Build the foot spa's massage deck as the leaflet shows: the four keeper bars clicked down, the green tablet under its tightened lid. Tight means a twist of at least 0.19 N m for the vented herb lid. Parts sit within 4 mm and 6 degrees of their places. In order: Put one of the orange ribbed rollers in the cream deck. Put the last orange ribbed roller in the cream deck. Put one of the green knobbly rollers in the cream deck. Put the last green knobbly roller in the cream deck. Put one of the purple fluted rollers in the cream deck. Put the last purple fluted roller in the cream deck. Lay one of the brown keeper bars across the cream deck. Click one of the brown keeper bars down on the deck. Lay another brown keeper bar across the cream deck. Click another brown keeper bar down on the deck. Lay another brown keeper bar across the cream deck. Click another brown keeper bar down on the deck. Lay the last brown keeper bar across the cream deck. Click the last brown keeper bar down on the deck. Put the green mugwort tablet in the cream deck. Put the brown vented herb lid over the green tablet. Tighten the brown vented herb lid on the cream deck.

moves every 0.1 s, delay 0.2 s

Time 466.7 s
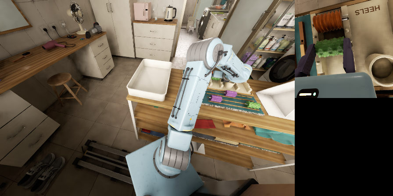C548 R633609401520564575597500474055e552541341

hold
R501500500500500500500
hold
hold
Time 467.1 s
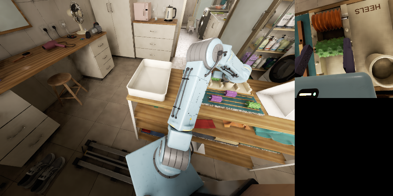C548 R634609401520564574597500474066e552541342

hold
hold
R502491497
R504482492
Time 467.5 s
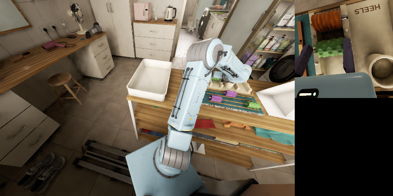C548 R634609401520564574597500474066e552542342

R510481478
R514487465
R517491456
R518494454
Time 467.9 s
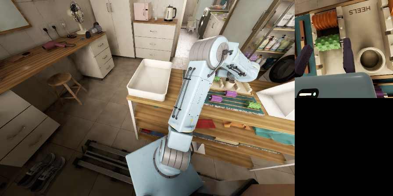C548 R638602389520564574597500474066e554537336

R519497454e514495484
R518497454
R518498454499501501500
R519498453
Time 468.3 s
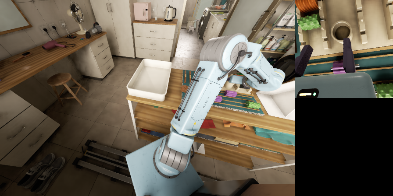C548 R645600371520564574597500474066e560534327

R518498453
R518499453
R518500455
R518502456
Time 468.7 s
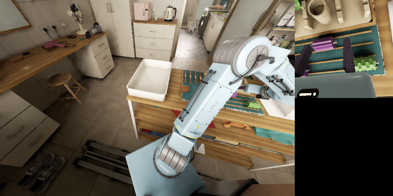C548 R654599348520564574596500473066e568533319

R515505462
R511509470
R507511481
R504511490
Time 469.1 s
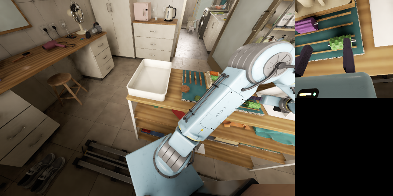C548 R660601334520565574596500473066e577535313

R502506497
R500502499
hold
hold
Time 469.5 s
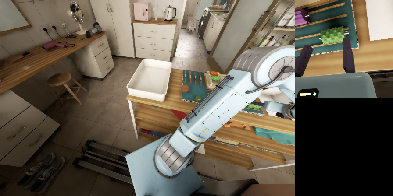C548 R661604331520565574596500473066e579536313

R502505506499500500500
R503510511
R504514515499499500500
R504513515
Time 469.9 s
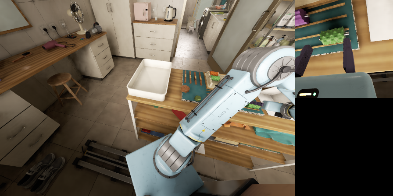C548 R661607334520565573596500474066e580537315

R502511513
R500508509
R500504505
hold
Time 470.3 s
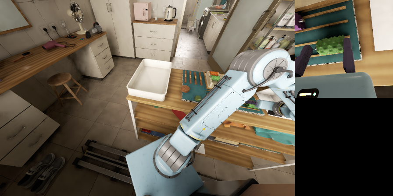C548 R662612339519566573597500474066e582540318

hold
R500500499500500500482
hold
R499500500
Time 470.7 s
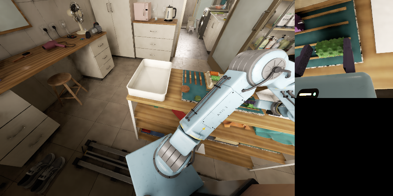C548 R662612339519566573597500474058e582541319

hold
hold
hold
R501492504500500500490
R502483511
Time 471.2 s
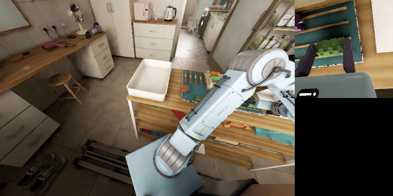C548 R662612339520566573597500474055e581540319

R503480525
R504481538501500499500
R505483546
R505484548502500500500
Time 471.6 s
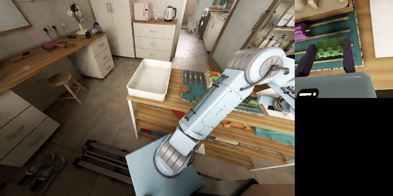C548 R663604350520565573597500474055e578540322

R505486549502500500500
R506487548
R509491548501500499500
R512497547502500499500
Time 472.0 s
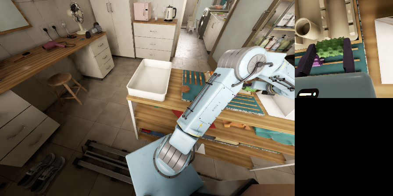C548 R666598371520564574597500474055e577544330

R514505538
R515511527
R514513515e512520511
R510512507501500500500
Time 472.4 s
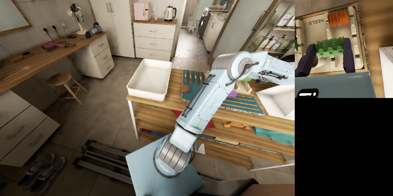C548 R672599388520563575597500474055e582554338

R505507502
hold
hold
hold
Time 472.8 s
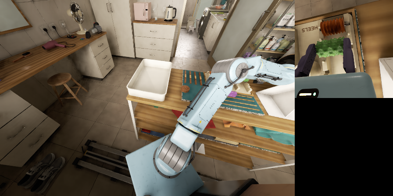C548 R674602390520562576597500474055e584558339

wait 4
R500501499
R500503499
R500505499
R500506500
R500505500
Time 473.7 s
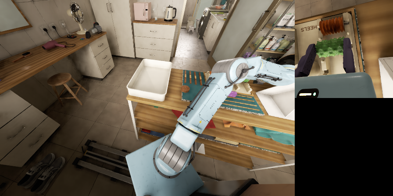C548 R674603390520562576597500474055e584558339

R500505500
R500505500
R500506500
R500506499500501500500
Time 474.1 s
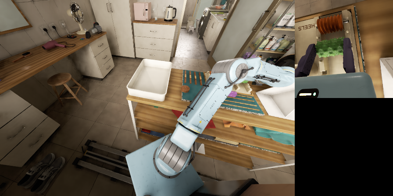C548 R674606390520562576597500474055e585558340

R500506499
R500505500
R500504500500500500500
R500502499500500500511
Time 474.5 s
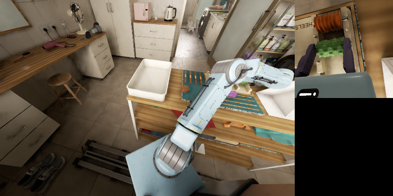C548 R674608390521562576596500474055e585559340

hold
hold
R501500500
hold
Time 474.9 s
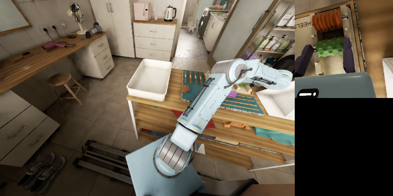C548 R674609389521562576596500474066e585559340

R500500500
hold
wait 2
R499490499
R496480496
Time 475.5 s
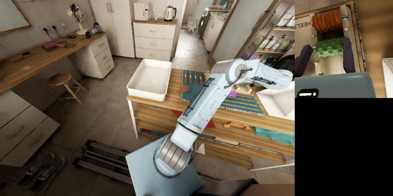C548 R675609389521562576596500474066e585559340

R484477487499500500500
R472482478
R463488472499499500500
R460495470498499501500
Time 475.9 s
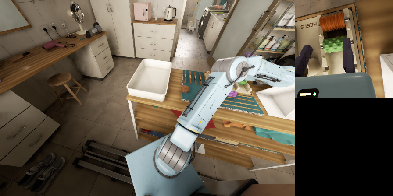C548 R670602385521563575596500474066e578550337

R458499469498499501500
R457502469498499501500
R457502469498499501500
R458502470497499501500e470476477
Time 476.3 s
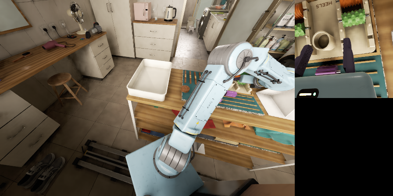C548 R652599372520564574597499475066e564536328

R458502469
R458503470498499501500
R458503469498499501500
R460504471498499501500
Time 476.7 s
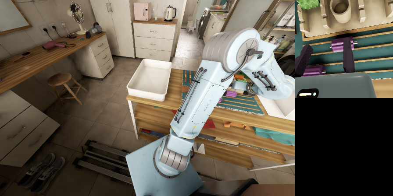C548 R632600357518566573597499476066e551526315

R464505474498499501500
R471506479
R480507485
R488507491499500501500
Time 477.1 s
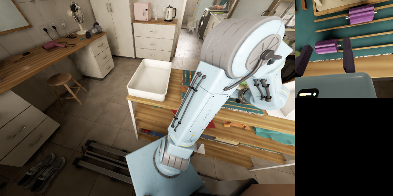C548 R617602347517568572597500477066e542519298

R494504497
hold
hold
hold
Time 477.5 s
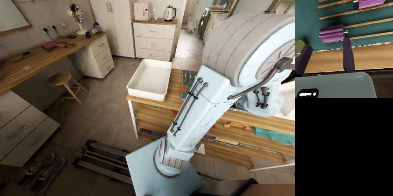C548 R613604344517568571597500477066e541518295

hold
R502505505
R503511512
R503515517
R503514516
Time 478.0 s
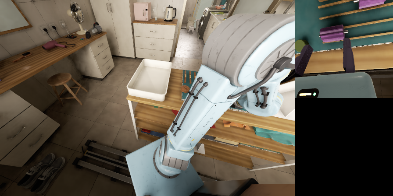C548 R613605345517569571597500477066e543519300

R502512513
R501509509
R500504504
R500501502
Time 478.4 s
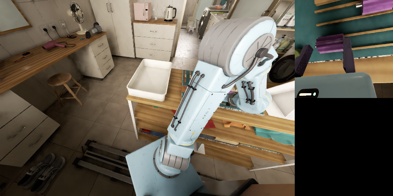C548 R614611352517569571597500477066e545522309

hold
R500500500500500500482
hold
R499500500
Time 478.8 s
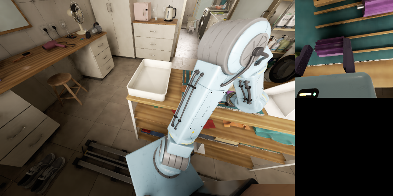C548 R614612352517568571597500477066e545522309

hold
hold
hold
hold
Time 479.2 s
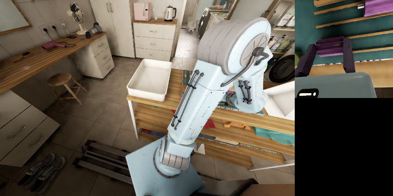C548 R614612352517568571597500477055e545522309

R500500500500500500490
hold
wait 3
R502492503
R504484507
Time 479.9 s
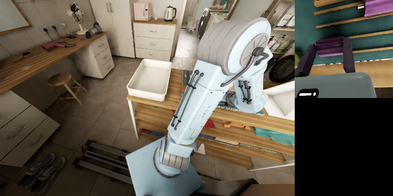C548 R614612352517568571597500477055e545522309

R509481519501501499500
R514483531
R517485539501501500500
R518486541502501500500
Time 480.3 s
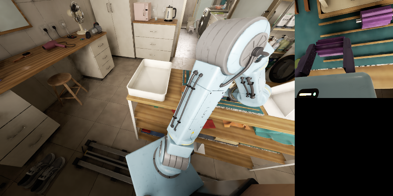C548 R619604363518568571597500476055e544522310

R518488541503501499500
R517491539
R515496534502501499500
R512501528
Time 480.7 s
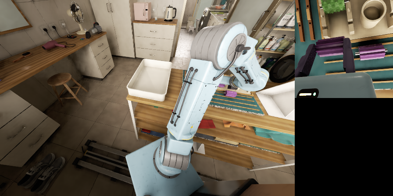C548 R626599378519566573597500475055e546528323

R508505517
R504508507
R502506502501500500500
hold
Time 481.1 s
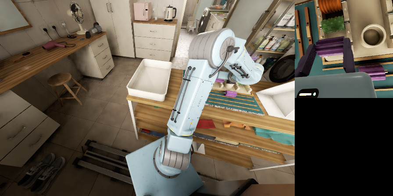C548 R629601387520565573597500474055e548532330

hold
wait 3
R500502501
R500504501
R499505501
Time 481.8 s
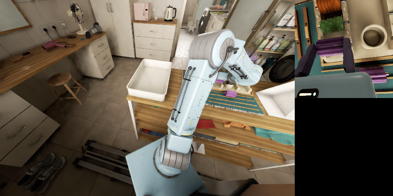C548 R630602387520565574597500474055e549533330

R499505500
R500506500
R500506500
R500506500
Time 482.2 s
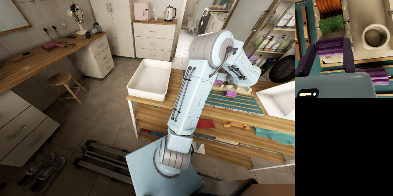C548 R630604387520565574597500474055e549533331

R500506500
R500506500
R500505500
R500505500
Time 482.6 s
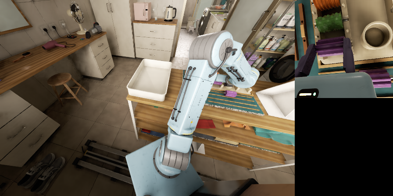C548 R630607387520565574597500474055e550534332

R500506500
hold
R500504500499501500511
hold
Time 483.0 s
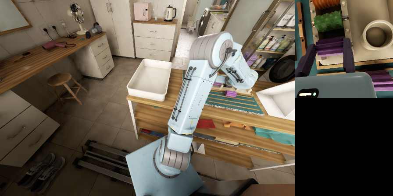C548 R630609387519564574597500475055e551535333

hold
hold
hold
R500500500
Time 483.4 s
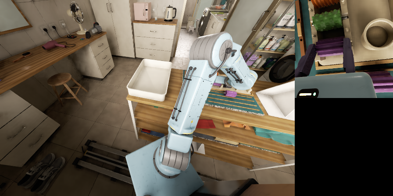C548 R630609387519565574597500475061e551535333

R500500500500500500500
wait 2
R503492495
R506486489
R510488475
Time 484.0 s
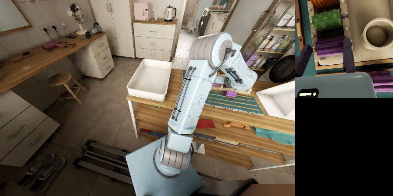C548 R630608386520565574597500474066e551534332

R514494462500501500500
R517497453
R516499454499501500500
R514500459
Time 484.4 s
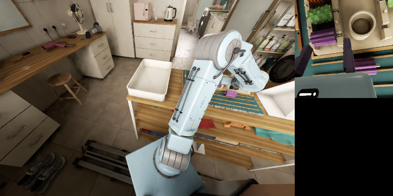C548 R635605374520565574596500473066e555531325

R511501467
R508501476
R505500485500501500500
R502500493
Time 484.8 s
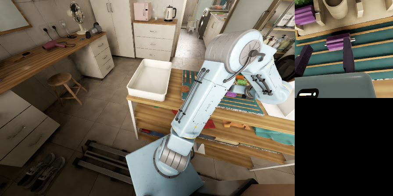C548 R640605357521565573596500473066e559530320

hold
hold
hold
hold
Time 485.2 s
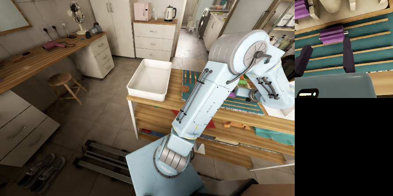C548 R641605355521565573596499472066e560530319

hold
R501500500
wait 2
R500500501
hold
R500501501
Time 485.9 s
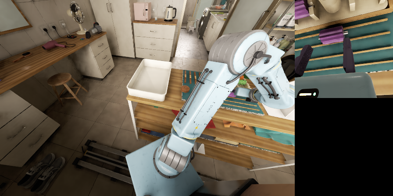C548 R641605355521565573596499472066e560530319

R501505505500499501500
R502510511499498501500
R502513515499497500500
R502514516500497500500
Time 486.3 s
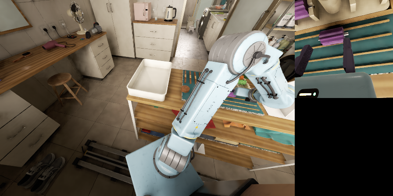C548 R642608358519566573597500474066e561532321

R502512513
R501508509
R500504505
hold
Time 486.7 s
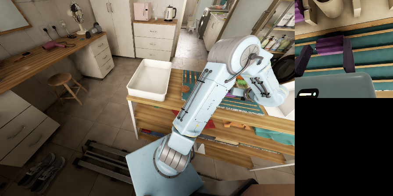C548 R643612363518566573597500476066e564535326

hold
R499500500500500500482
hold
hold
